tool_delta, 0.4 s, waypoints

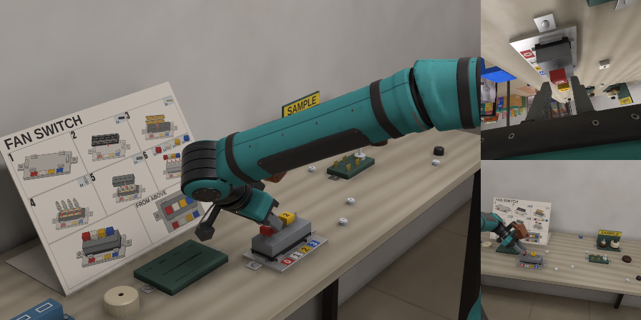R 34 636 1188, 45 71 54, -76 0 65, 31. Camera 715, -1 39 92, 100 3 0

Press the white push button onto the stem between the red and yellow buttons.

R469517498478503477505
